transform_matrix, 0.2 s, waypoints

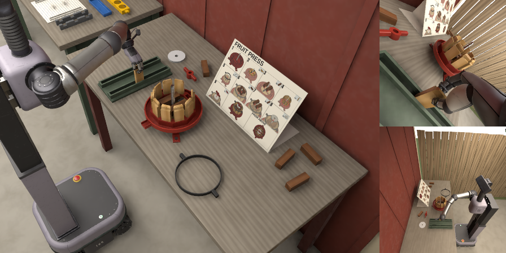R 501 47 101, 0 0 -100, -1 -100 0, 11, tips 13 26 104, 20 49 105, 5 49 106, -8 35 48. Base. Camera -82 -1151 1245, 38 52 -77, 81 -59 0
matrix: 1.000 -0.013 -0.002 0.501 -0.013 -1.000 -0.003 0.047 -0.002 0.003 -1.000 0.101; gripper: 0.011; thumb: 0.013 0.026 0.104; index: 0.020 0.049 0.105; middle: 0.005 0.049 0.106; ring: -0.008 0.035 0.048
base: 0.000 0.000 0.000

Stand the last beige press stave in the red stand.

matrix: 1.000 0.013 0.002 0.502 0.013 -1.000 0.004 0.046 0.002 -0.004 -1.000 0.134; gripper: 0.000; thumb: 0.014 0.042 0.099; index: 0.018 0.042 0.102; middle: 0.004 0.041 0.102; ring: -0.009 0.036 0.047
